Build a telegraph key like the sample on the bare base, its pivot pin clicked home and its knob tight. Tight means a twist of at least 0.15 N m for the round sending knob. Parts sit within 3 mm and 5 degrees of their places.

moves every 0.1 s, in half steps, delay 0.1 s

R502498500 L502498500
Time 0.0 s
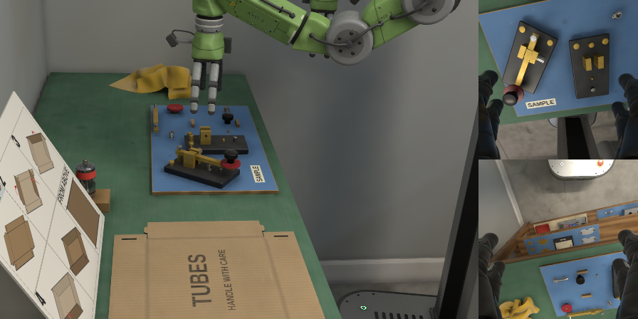C525 R557619684500600500492500400126t518426647i518574647m482574647r482426647e629584689 L488632613500600500508500600126t518574647i518426647m482426647r482574647e561591600

B501498504
B505492514
R502500500 B511484529
B516477544
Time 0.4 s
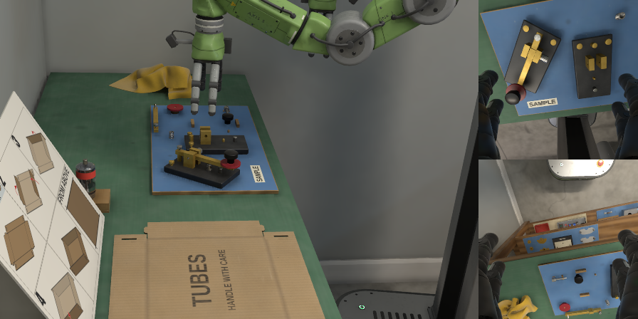C525 R555619683500600500494500400126t518426647i518574647m482574647r482426647e627584690 L488631611500600500506500600126t518574647i518426647m482426647r482574647e560591600

B521470556
B525465565
B528462572
B529461576
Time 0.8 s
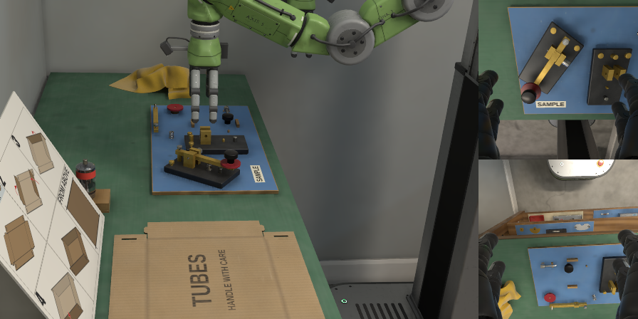C525 R540619682500600500511500401126t518426647i518574647m482574647r482426647e612584699 L485632599500600500489500599126t518574647i518426647m482426647r482574647e559591601

B529460577
B528461574
B526465567
B522470559
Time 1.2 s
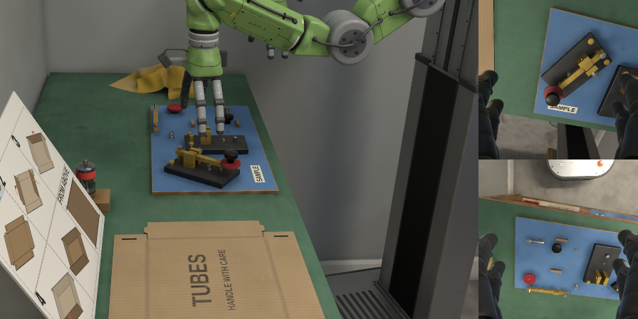C525 R521619675500600500532500405126t518426647i518574647m482574647r482426647e588584708 L486632583500600500468500595126t518574647i518426647m482426647r482574647e558591600

B517476547
B512482533
B507490518
hold
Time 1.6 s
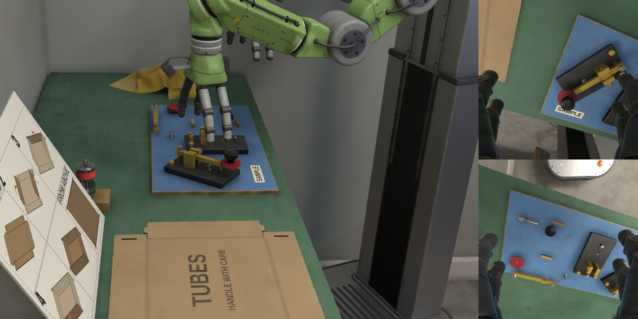C525 R511619670500600500543500410126t518426647i518574647m482574647r482426647e572584711 L488632574500600500456500590126t518574647i518426647m482426647r482574647e558591600

hold
hold
hold
hold
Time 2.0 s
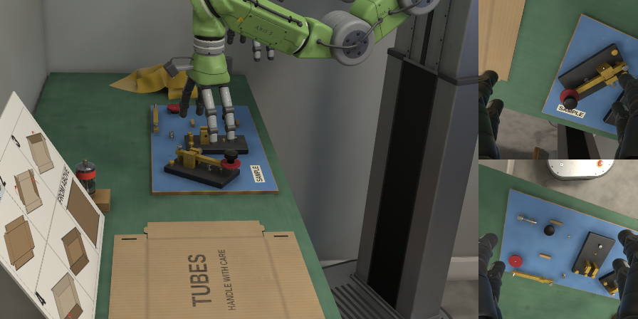C525 R512619669500600500544500410126t518426647i518574647m482574647r482426647e571584711 L489631573500600500456500590126t518574647i518426647m482426647r482574647e558591600

L499500502
hold
hold
hold
